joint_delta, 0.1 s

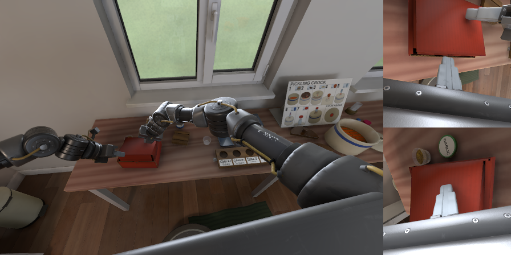R joints 72 -9 -103 50 -39 -7 -26, 617 142 115, 28 45 -85, -6 -87 -48, 0. L joints 65 53 -85 107 -48 -12 -63, 520 242 163, 28 -44 -86, -32 -88 35, 0. Torso joints 851. Base. Camera 123 -15 762, 63 -12 -76, -19 -98 0

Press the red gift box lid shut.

R495495498493503502498500 L538413490313426638475503 B500500500
